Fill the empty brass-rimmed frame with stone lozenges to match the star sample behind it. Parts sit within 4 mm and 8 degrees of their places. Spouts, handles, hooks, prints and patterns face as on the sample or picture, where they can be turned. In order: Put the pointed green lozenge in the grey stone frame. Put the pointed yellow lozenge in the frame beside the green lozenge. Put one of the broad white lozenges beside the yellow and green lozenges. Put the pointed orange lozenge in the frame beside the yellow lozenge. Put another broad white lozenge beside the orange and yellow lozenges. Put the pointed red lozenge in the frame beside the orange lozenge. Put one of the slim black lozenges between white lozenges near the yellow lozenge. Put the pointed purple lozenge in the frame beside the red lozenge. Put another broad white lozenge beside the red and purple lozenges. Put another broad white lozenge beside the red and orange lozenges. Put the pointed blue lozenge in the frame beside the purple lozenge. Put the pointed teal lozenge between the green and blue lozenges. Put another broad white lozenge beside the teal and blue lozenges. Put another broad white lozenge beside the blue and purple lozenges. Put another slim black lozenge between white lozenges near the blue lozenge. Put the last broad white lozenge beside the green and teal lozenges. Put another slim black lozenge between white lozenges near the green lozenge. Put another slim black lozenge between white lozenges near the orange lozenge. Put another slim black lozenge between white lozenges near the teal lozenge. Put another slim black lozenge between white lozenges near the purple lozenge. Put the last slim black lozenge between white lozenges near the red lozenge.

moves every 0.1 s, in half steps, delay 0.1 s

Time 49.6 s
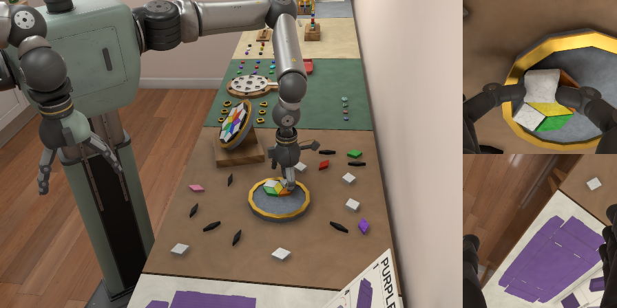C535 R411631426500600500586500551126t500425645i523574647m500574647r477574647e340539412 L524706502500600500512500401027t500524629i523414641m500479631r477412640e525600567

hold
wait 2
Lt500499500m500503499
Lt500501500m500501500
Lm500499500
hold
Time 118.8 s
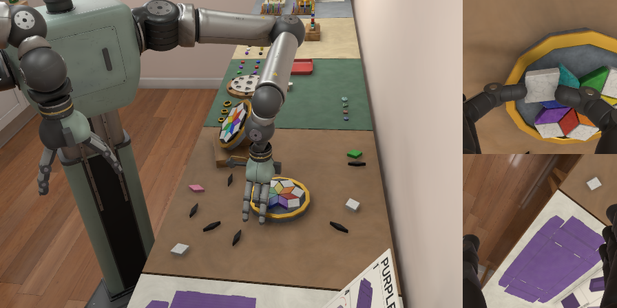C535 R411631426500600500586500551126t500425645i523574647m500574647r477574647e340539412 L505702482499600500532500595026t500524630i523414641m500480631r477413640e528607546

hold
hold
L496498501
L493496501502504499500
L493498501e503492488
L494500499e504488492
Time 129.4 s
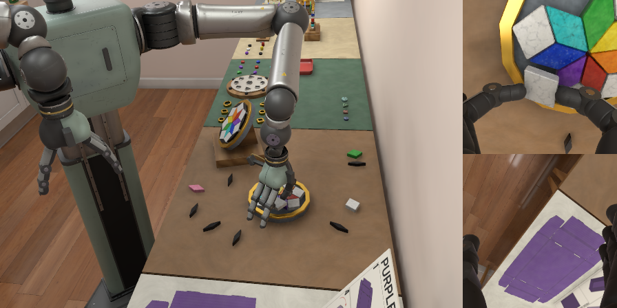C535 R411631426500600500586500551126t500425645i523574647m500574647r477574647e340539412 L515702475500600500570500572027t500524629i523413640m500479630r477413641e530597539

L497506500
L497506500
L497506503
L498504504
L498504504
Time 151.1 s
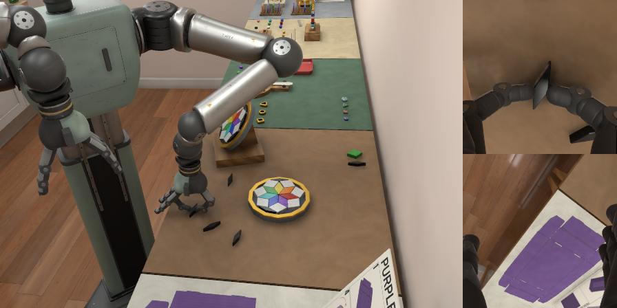C535 R411631426500600500586500551126t500425645i523574647m500574647r477574647e340539412 L455712483493600501599507486010t500516629i523401632m500488631r477401632e522609507

L498496501t500497499i500503502m500504498r500503502
L498480501500504500500i500503503r500505504
L503460503500508500500i500503502r500504503
L522444511500512497500i500505504r500506504e514452517
L545438518500514497500t500497499m500503499
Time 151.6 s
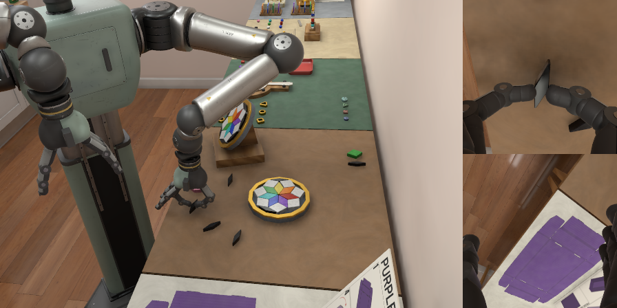C535 R411631426500600500586500551126t500425645i523574647m500574647r477574647e340539412 L456706484493600501598507482008t500515629i523405635m500489630r477405635e523606507

L565456527500516497500r500505503
L583480533500516497500i500500499r500505503
L591494537499516498500
L594498537499518498500i500499499m500505498r500503502
L592500539500518497500i500504503
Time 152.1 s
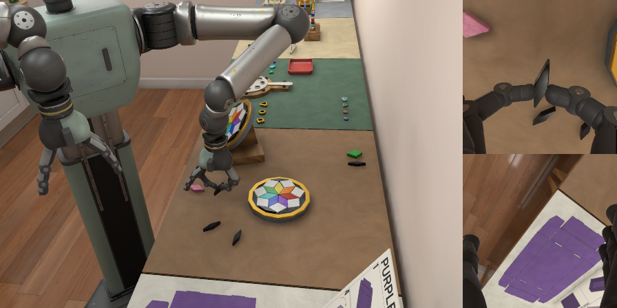C535 R411631426500600500586500551126t500425645i523574647m500574647r477574647e340539412 L477699492495600501594505468008t500514629i523408637m500489630r477412640e529596531

L590500536499516496500e495490599
L585502532499516496500
L578506530499518496500i500501500
L561512525499518496500
L539516517500516497500
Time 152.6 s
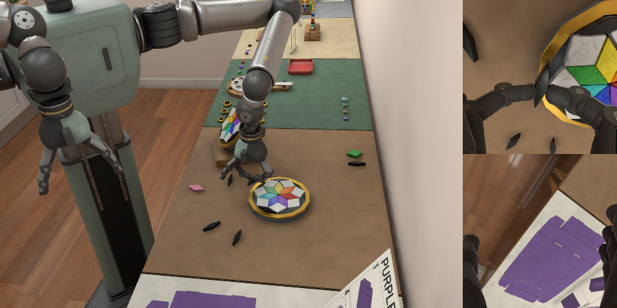C535 R411631426500600500586500551126t500425645i523574647m500574647r477574647e340539412 L500700501497600501588503453008t500515629i523412640m500489631r477413641e528595559

L519512508500510497500i500501501
hold
hold
hold
Li500500499
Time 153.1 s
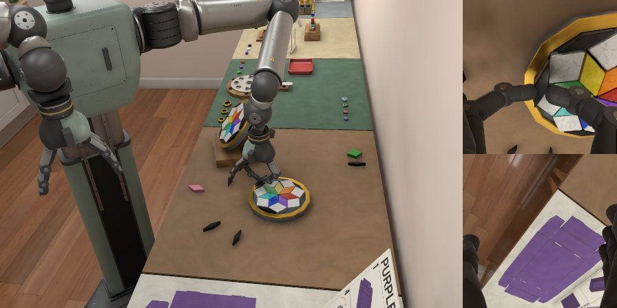C535 R411631426500600500586500551126t500425645i523574647m500574647r477574647e340539412 L504702502499600501585502447008t500515629i523413641m500489631r477413641e527596562

hold
L496498501500502500500
L493500498500508500500i500500501
L492500496500508500500
L493502498
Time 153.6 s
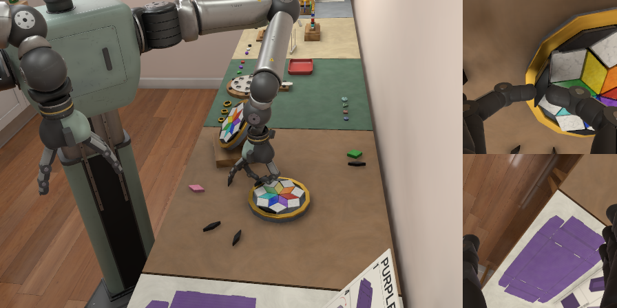C535 R411631426500600500586500551126t500425645i523574647m500574647r477574647e340539412 L504703502499600501583502444008t500515629i523412640m500489631r477413641e527596562

L497504500i500499499
L498506501i500496497
L497506500
L499506498i500500499
L499506498
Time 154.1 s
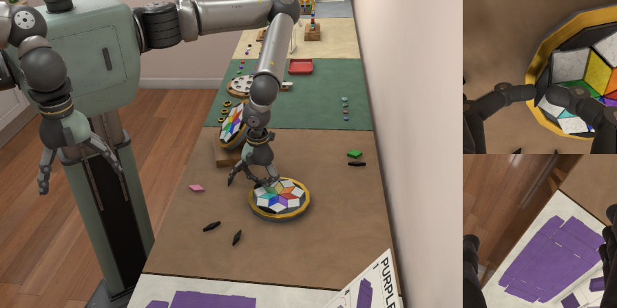C535 R411631426500600500586500551126t500425645i523574647m500574647r477574647e340539412 L504704502499600501583502444008t500515629i523410639m500489631r477413641e527596561

L500506500i500503502
L498504501
hold
hold
hold
Lt500499500m500502499
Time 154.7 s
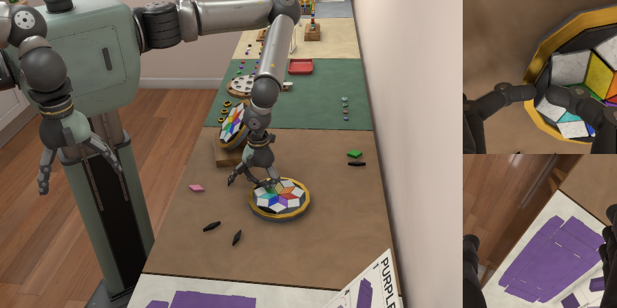C535 R411631426500600500586500551126t500425645i523574647m500574647r477574647e340539412 L504706502499600501583502444008t500515629i523413641m500489631r477413641e527597560

Lt500500499m500501500
Lt500501500m500499500
hold
Lt500502500m500498500
Li500492495m500497500r500492495
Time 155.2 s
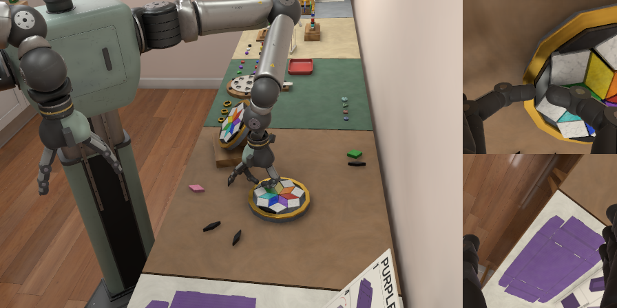C535 R411631426500600500586500551126t500425645i523574647m500574647r477574647e340539412 L504706501499600501583502444009t500515629i523413641m500488631r477413641e527597560

Lt500501500i500489492r500489492
Li500490492r500488491
L497494500i500493494r500491493
L497486500i500493494
L491480495500502500500t500503500m500497500r500497497
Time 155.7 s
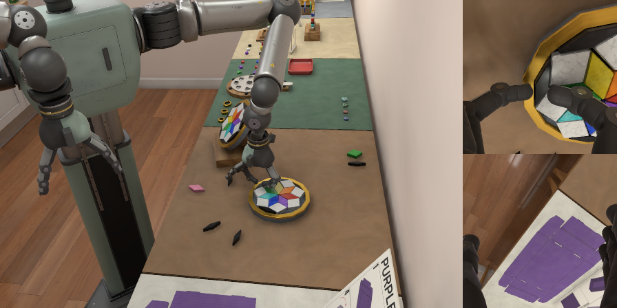C535 R411631426500600500586500551126t500425645i523574647m500574647r477574647e340539412 L504705501499600501583502444013t500516629i523405635m500486631r477401632e527597560

L480478485501506502500i500493494m500496500
L464484468501508502500i500496496m500497500r500499499
L446490449501508502500i500496497e515492413
L433496436501508502500i500499499e514490389
L429496431501510502500
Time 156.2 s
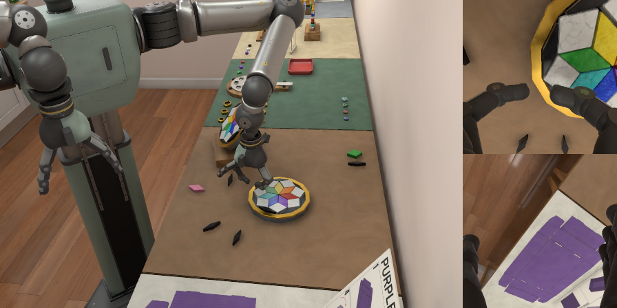C535 R411631427500600500586500551126t500425645i523574647m500574647r477574647e340539412 L497701495498600502580503440019t500519629i523398630m500482631r477397629e529595550

L427498431501510502500
L427500431501510502500i500499499
L429502434500510503500i500498498
L432506437501510504500e472508397
L445512447503508503500e471508413
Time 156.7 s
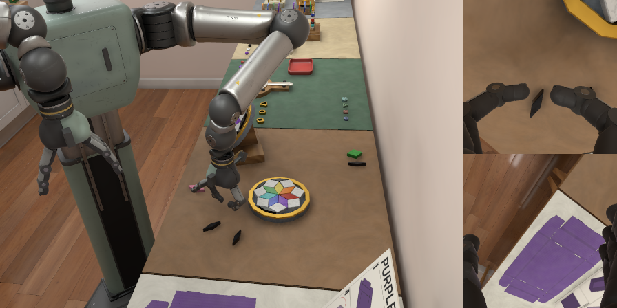C535 R411631426500600500586500551126t500425645i523574647m500574647r477574647e340539412 L478702475496600503574505433019t500519629i523399631m500482631r477397629e527596518

L462522462501508502500e476514438
L477520480500508500500
L489510493498504501500
hold
hold
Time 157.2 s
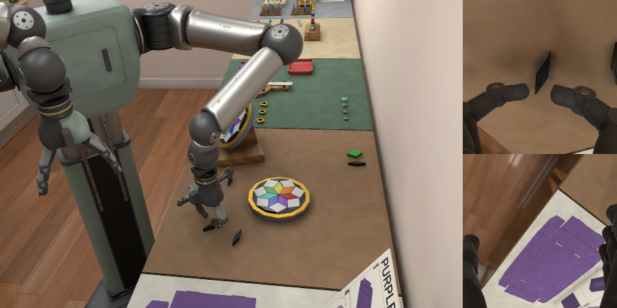C535 R411631426500600500586500551126t500425645i523574647m500574647r477574647e340539412 L469706466495600505569507428019t500519629i523399631m500482631r477397629e522599503

hold
hold
L500510503t500498500i500498498m500502500
L499522506i500499499m500503499r500501501
L499524506t500497499i500502501m500505498r500505504
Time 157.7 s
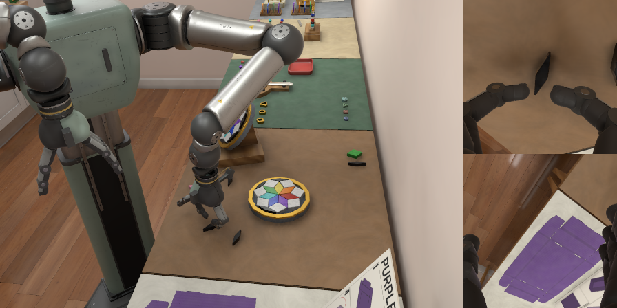C535 R411631426500600500586500551126t500425645i523574647m500574647r477574647e340539412 L469707466495600505569507428019t500519629i523399631m500483631r477397629e522599504

L498518501t500500499i500498498m500501500r500499500
L498512501t500499500i500496496r500499499
L498506501t500500501i500493494
Li500496496
Li500496496
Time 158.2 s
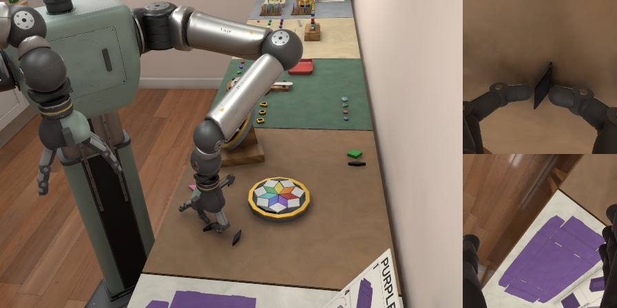C535 R411631426500600500586500551126t500425645i523574647m500574647r477574647e340539412 L469712467495600505569507428015t500517629i523400632m500485630r477398629e521602503

Lt500498500i500499499m500502500
Lt500495500m500505500
Lt500495500
Lt500495500m500505500
Lt500500499i500501501m500502499
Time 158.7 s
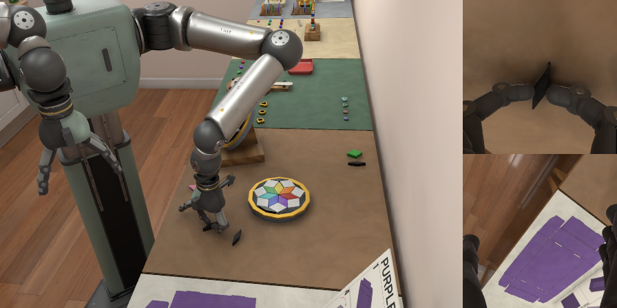C535 R411631426500600500586500551126t500425645i523574647m500574647r477574647e340539412 L469712467495600505569507428009t500514630i523397629m500487631r477398629e521602503

Lt500499498i500504504m500504497r500504504
L498498501502502499500i500506505r500506505
L498484501502508499500t500497498i500506505m500505497r500506505
L501466502499516498500i500505504m500504499r500506505
L508454507499524498500r500506505
L517450512500532500500r500506504
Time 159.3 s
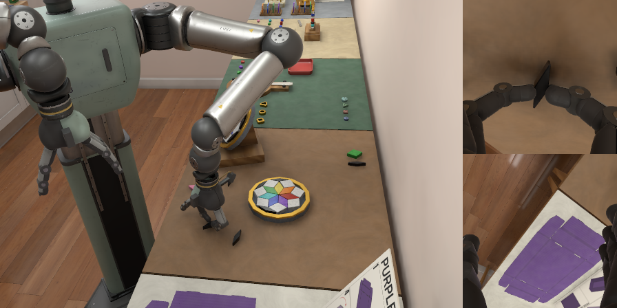C535 R411631426500600500586500551126t500425645i523574647m500574647r477574647e340539412 L470708467496600505565507424008t500514629i523406636m500489630r477404634e522600503

L535456521500536500500i500499499m500504498r500501501
L550468527499536498500
L556482532499534498500i500499499r500501500e519478556
L560492534499534498500r500500499e518484560
L560498534500536500500r500501500e516490562
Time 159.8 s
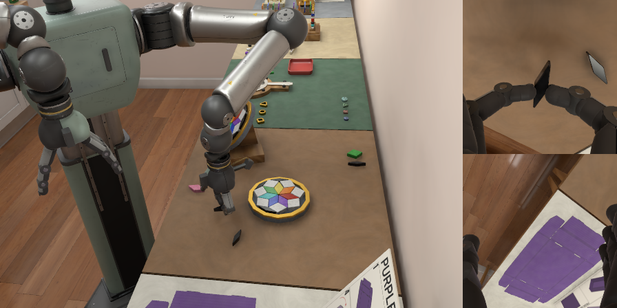C535 R411631426500600500586500551126t500425645i523574647m500574647r477574647e340539412 L480699472498600505538506408008t500514629i523409639m500489631r477407637e526592514

L560498534500536500500r500504502e512492560
L562498532499536498500
L560500534499534498500
L560498534499534498500
L562498532499536498500
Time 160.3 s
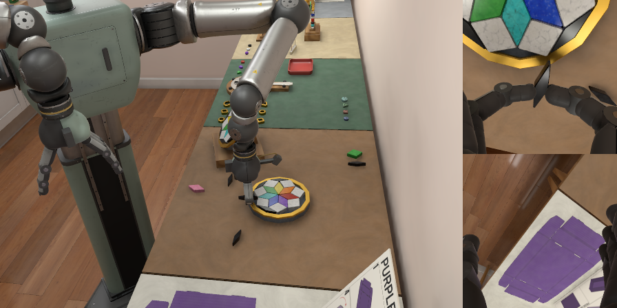C535 R411631426500600500586500551126t500425645i523574647m500574647r477574647e340539412 L497699481499600505506505400008t500514629i523410640m500489631r477412640e529590532

L560498534499536498500
L560498534499536498500
L562498532499536498500e495512555
L560498534500536500500
L557500533500536500500
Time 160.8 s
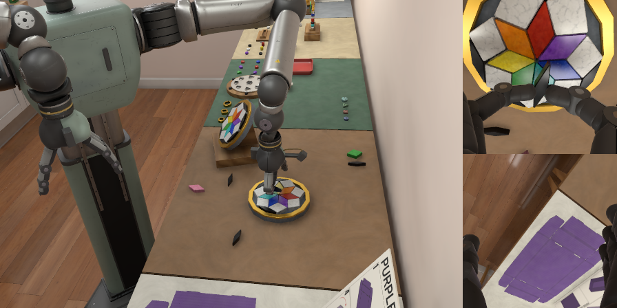C535 R411631426500600500586500551126t500425645i523574647m500574647r477574647e340539412 L514699490501600503472503404008t500514629i523410640m500489631r477412640e529592550

L558500531499536498500
L550504527499534498500
L542506523500536500500
L532510518500536500500
L520514512499532498500
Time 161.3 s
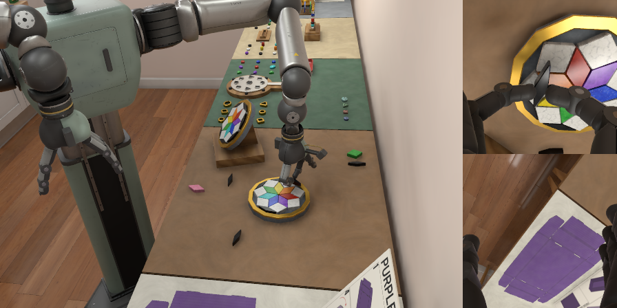C535 R411631426500600500586500551126t500425645i523574647m500574647r477574647e340539412 L529700498501600502442502419008t500514629i523410640m500489631r477412640e527594561

L508508507499520498500
hold
L497498500
L497498500500500500500
hold
hold
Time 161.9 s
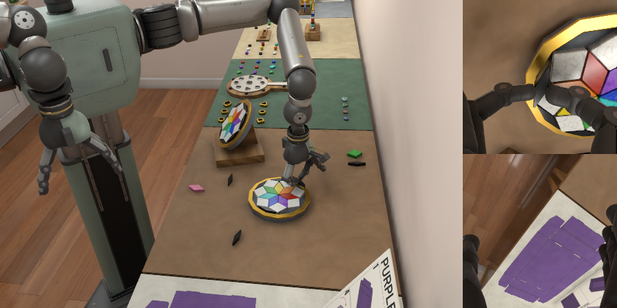C535 R411631426500600500586500551126t500425645i523574647m500574647r477574647e340539412 L532702499501600501430502429008t500514629i523410640m500489631r477412640e527594562

L496502501
L493504503
L494506502
L496508501
L496506501
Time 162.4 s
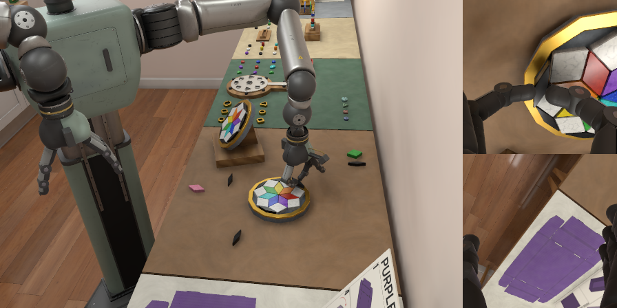C535 R411631426500600500586500551126t500425645i523574647m500574647r477574647e340539412 L532704499501600501430502429008t500514629i523410640m500489631r477412640e527595562

L496504501
L496506501
L497508500
hold
hold
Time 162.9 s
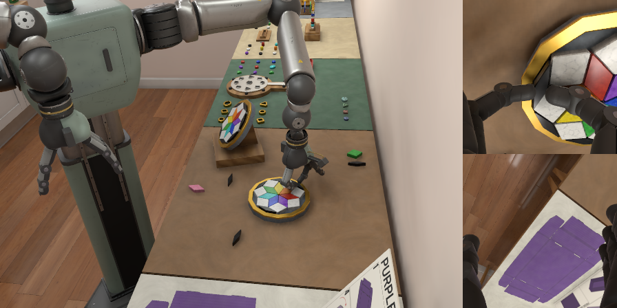C535 R411631426500600500586500551126t500425645i523574647m500574647r477574647e340539412 L531706499501600501430502429008t500514629i523410640m500489631r477412640e527595561

hold
Lt500499500i500498499m500502499
Lt500500499i500499500m500501500
Lt500501500m500499500
hold
Lt500502500m500498500
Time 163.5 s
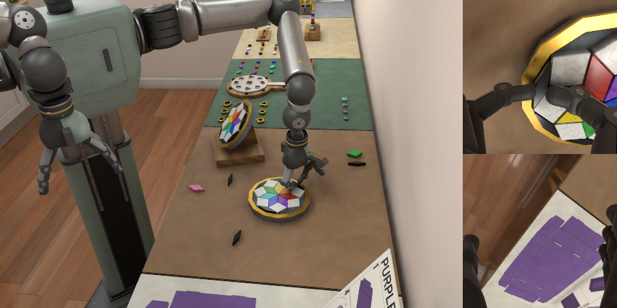C535 R411631426500600500586500551126t500425645i523574647m500574647r477574647e340539412 L531706499501600501430502429009t500515629i523411640m500488631r477412640e527595561

Li500495497m500497500r500495497
hold
hold
L496494501
L497486503
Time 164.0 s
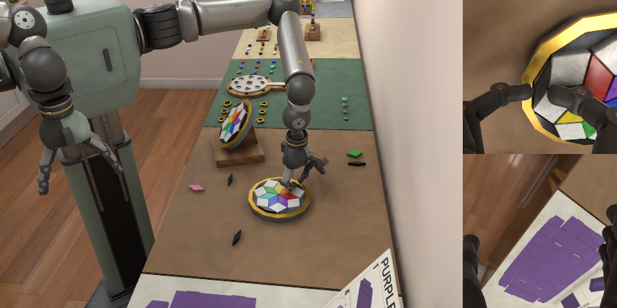C535 R411631426500600500586500551126t500425645i523574647m500574647r477574647e340539412 L531706499501600501430502429013t500516629i523407637m500486631r477408637e527595561

L496480501500494500500t500503500i500496497m500497500r500495497
L490480498499482498500i500494495r500493495
L482484494497472497500i500493494m500497500r500493494
L474490493497466497500r500495496
L467494491499464496500i500496497
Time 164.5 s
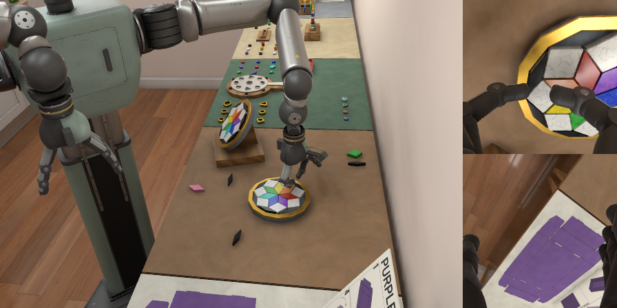C535 R411631426500600500586500551126t500425645i523574647m500574647r477574647e340539412 L529702498503600500442502419018t500519628i523401632m500483631r477403634e527595562

L462494487498464494500
L456496487498464494500r500496496
L453498486499464496500
L450498489499464496500
L449498494499464496500r500496496
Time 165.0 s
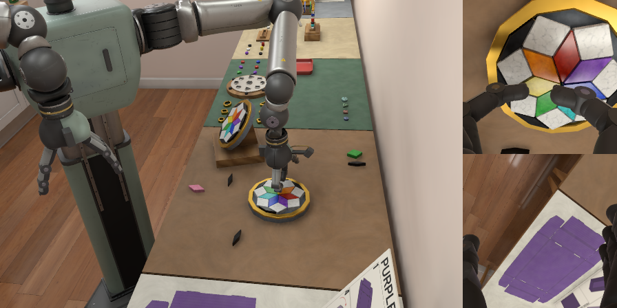C535 R411631426500600500586500551126t500425645i523574647m500574647r477574647e340539412 L518701495507600501473503404020t500519629i523398630m500482631r477400632e528595558

L449498500501464494500r500496496
L449498507501464494500
L452498513502464496500
L454498519502462496500
L453498522502462496500
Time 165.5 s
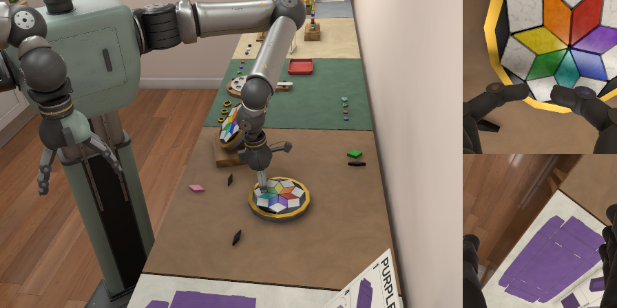C535 R411631426500600500586500551126t500425645i523574647m500574647r477574647e340539412 L506701496511599505507504400020t500519629i523398630m500482631r477401632e529596549

L456498525502464496500
L458498528502464496500
L460500530502464496500
L461500531503462495500
L462500533503462495500
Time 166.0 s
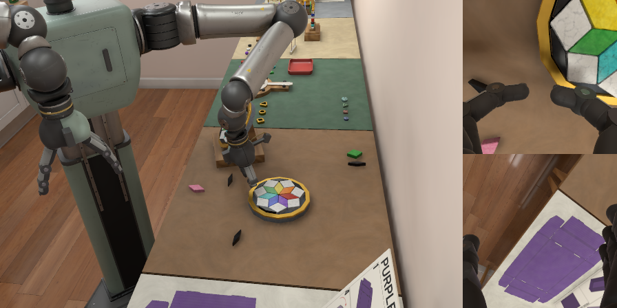C535 R411631426500600500586500551126t500425645i523574647m500574647r477574647e340539412 L495701504513599511540505409020t500519629i523398630m500482631r477401632e530597543

L462500533505464496500
L461502531503464497500e500500472
L466504528503464497500e497502471
L470506527505464496500
L473508524506462498500
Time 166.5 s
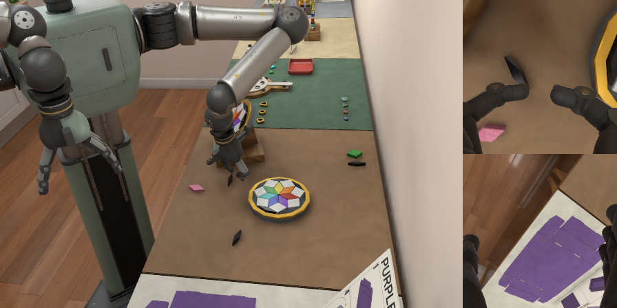C535 R411631426500600500586500551126t500425645i523574647m500574647r477574647e340539412 L486702512511598518569506428020t500519629i523398630m500482631r477401632e529599536

L476510522504462499500
L481512515504464499500
L488512510504464499500
L493510503504472499500
L496504501502488499500
